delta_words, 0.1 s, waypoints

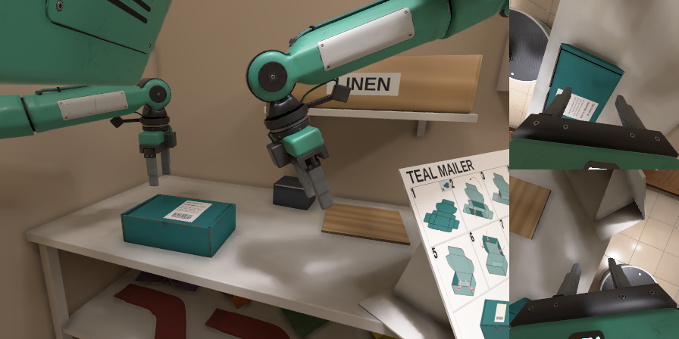R 109 172 482, 42 91 7, 21 -3 -98, 50. L -242 224 759, 1 100 4, 6 -4 100, 80. Base. Camera 377, 0 26 97, 100 -2 0

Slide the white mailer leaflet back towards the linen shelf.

R right 68 down 1 near 66 tipnear 12 ccw 16 tipright 21 L left 52 up 10 away 66 tipaway 3 ccw 25 tipright 3 B500500500
